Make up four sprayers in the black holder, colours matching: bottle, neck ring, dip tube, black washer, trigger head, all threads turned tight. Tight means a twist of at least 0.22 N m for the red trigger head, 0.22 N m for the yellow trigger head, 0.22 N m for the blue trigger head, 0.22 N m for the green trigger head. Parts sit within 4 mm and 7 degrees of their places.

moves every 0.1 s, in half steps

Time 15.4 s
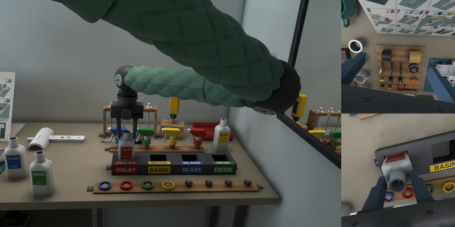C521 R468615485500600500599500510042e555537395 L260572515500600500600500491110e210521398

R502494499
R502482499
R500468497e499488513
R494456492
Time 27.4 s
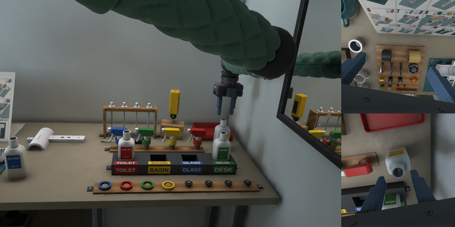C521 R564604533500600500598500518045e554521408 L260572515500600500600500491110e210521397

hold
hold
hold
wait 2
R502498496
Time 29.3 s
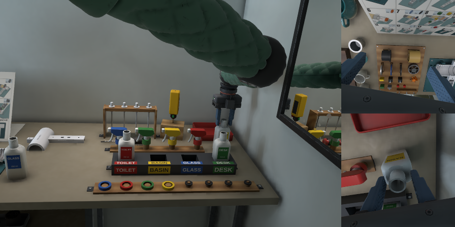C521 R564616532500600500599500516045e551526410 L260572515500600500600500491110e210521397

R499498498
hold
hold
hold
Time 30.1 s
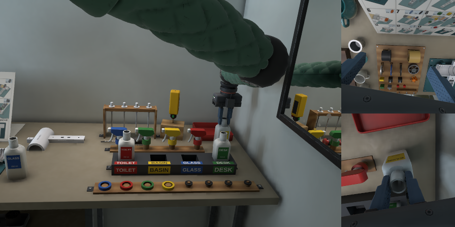C521 R564615532500600500599500516026e552526409 L260572515500600500600500491110e210521397

R499430496e505472514
R496404495
R482394486500502500500
R465400473
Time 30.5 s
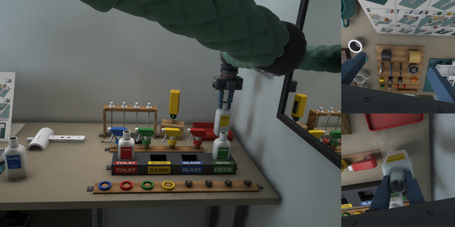C521 R562597531500600500599500516026e558518405 L260572515500600500600500491110e210521397

R444418461500502500500
R426436450
R417462444500502503500e517490475
R412480441
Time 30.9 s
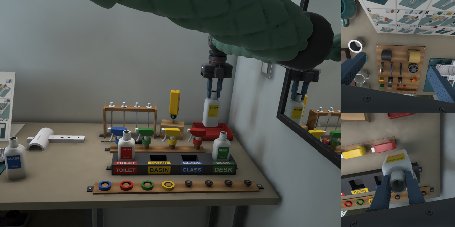C521 R548583521500600501599499515026e565513395 L260572515500600500600500491110e210521397

R408496439498502501500
R407506437
R407516437498502501500
R408522439
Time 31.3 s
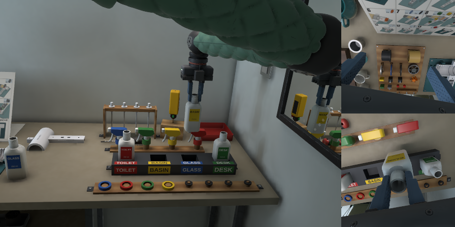C521 R525584507501600500599499513026e568513388 L260572515500600500600500491110e210521398

R411528439500502503500e496518495
R411532439e494518499
R412540441500502500500e491524504
R418544446500502500500
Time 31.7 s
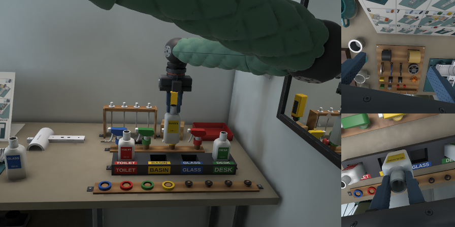C521 R506592494501600500599499512026e569516385 L260572515500600500600500491110e210521398

R435544456
R456538468498502501500
R476528481
R491518492
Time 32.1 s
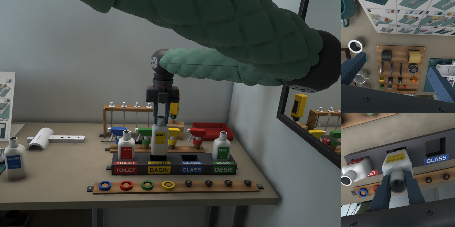C521 R497600488500600500599500510026e567521385 L260572515500600500600500491110e210521398

R500510497
hold
hold
R502498499
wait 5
R503498498
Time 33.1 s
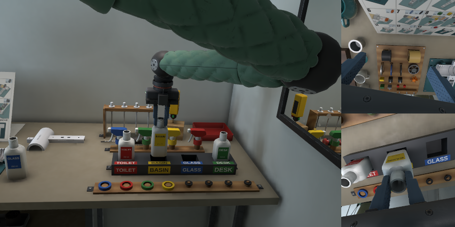C521 R497601488500600500599500511026e567521385 L260572515500600500600500491110e210521398

hold
hold
hold
R500508497
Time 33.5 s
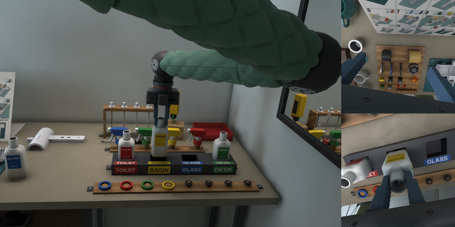C521 R497601488500600500599500510026e567521385 L260572515500600500600500491110e210521398

R500520497
R500530497
R500536497
R500538497
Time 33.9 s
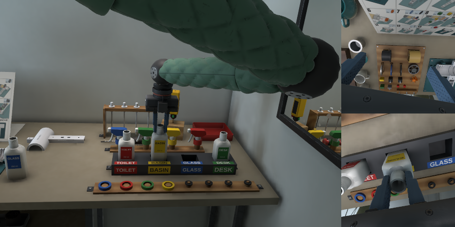C521 R497609488500600499599500511026e566524385 L260572515500600500600500491110e210521398

R500534497
R502526499
R500518497
R500508497
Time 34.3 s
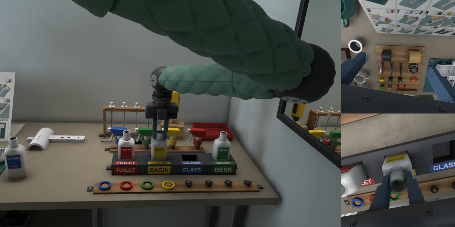C521 R497615488500600500599500511026e564527385 L260572515500600500600500491110e210521398

hold
hold
R500498497500500500516
hold
R503498498
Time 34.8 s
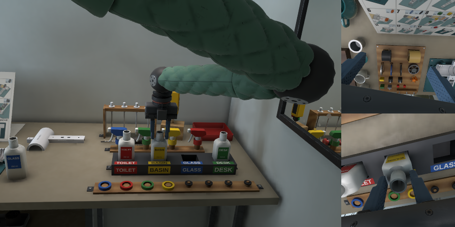C521 R497615488500600499599500511042e564527385 L260572515500600500600500491110e210521398

R503498498
R502488499
R500474497
R498462497
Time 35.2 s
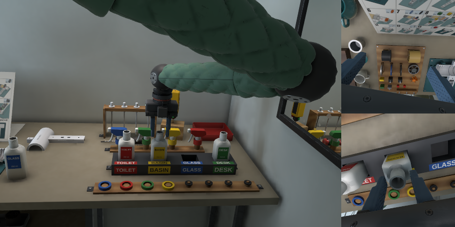C521 R497611488500600500599500510042e565526385 L260572515500600500600500491110e210521398

R489456495e499488513
R466460490500498500503e494494519
R434466484e484508529
R409476480500498500500
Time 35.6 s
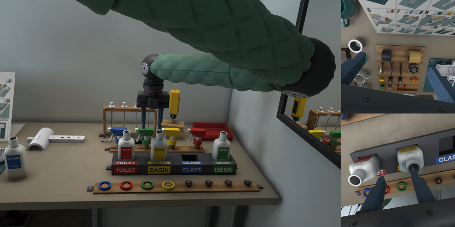C521 R487604486500600500599500512045e565524387 L260572515500600500600500491110e210521398

R397482479500498500500
R395486475500498500500
R395488475500496500500
R395490475e456532552
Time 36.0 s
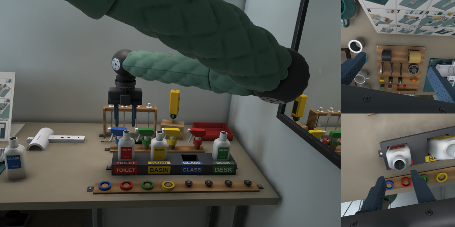C521 R464601481500600500599500514045e558531395 L260572515500600500600500491110e211521398

R395490475501498502500e453530554
R398490476501498502500
R398492476500496500500
R395492475
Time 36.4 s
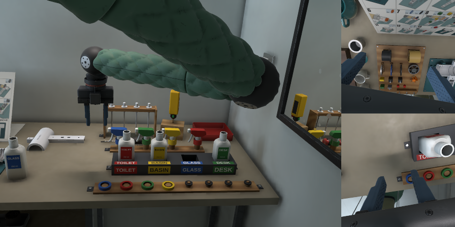C521 R440600476501600500599499516045e548537405 L260572515500600500600500491110e210521398

R396494477500498500500
R398494476498498501500
R397496474e429532555
R397496474501496502500
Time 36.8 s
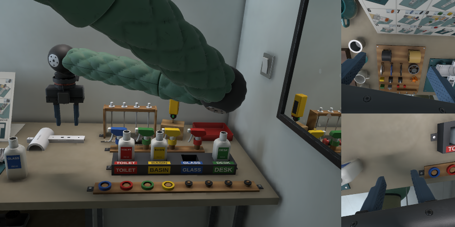C521 R417599471500600500599500517045e534545416 L260572515500600500600500491110e210521398

R395496475
R395500475500496500500
R395502475
R399504477
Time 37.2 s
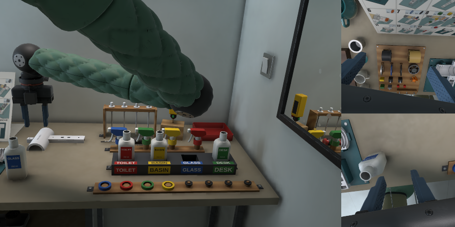C521 R397599467501600500598500519045e516553425 L260572515500600500600500491110e210521398

R405506478501498502500e412524539
R424508481501496502500
R451510487
R476512491500498500500
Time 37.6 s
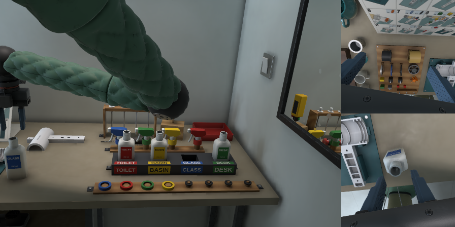C521 R380602463500600500598500521045e502557431 L260572515500600500600500491110e211521398

R491510494
R500508497
hold
R502500499
